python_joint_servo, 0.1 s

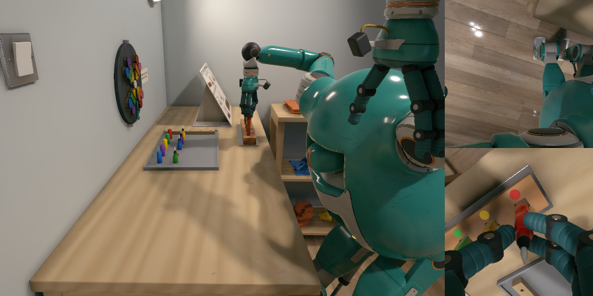R joints -57 61 94 129 -73 99 139, 167 -519 130, -1 -1 -100, 72 69 -2, 6, tips 0 -11 145, 12 12 146, -12 13 146. L joints 170 105 -82 130 -34 116 -17, 242 285 309, 0 0 -100, 0 -100 0, 126, tips 0 75 145, 12 -74 147, -12 -74 147. Torso joints 359. Base. Camera 580 645 441, -23 -91 -35, -97 25 0
right.servo_j([-0.992, 1.058, 1.647, 2.259, -1.273, 1.730, 2.433])
right.gripper.move(0.006)
right.move_thumb(0.000, -0.011, 0.145)
right.move_index(0.012, 0.012, 0.146)
right.move_middle(-0.012, 0.013, 0.146)
left.servo_j([2.966, 1.838, -1.426, 2.276, -0.600, 2.022, -0.297])
left.gripper.move(0.126)
left.move_thumb(0.000, 0.075, 0.145)
left.move_index(0.012, -0.074, 0.147)
left.move_middle(-0.012, -0.074, 0.147)
torso.move(0.359)
base.move(0.000, 0.000, 0.000)

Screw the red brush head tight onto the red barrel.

right.servo_j([-0.970, 1.062, 1.645, 2.256, -1.270, 1.750, 2.788])
right.gripper.move(0.000)
right.move_thumb(0.000, 0.004, 0.138)
right.move_index(0.012, 0.001, 0.141)
right.move_middle(-0.012, 0.002, 0.141)
left.servo_j([2.968, 1.837, -1.424, 2.273, -0.598, 2.024, -0.295])
torso.move(0.358)
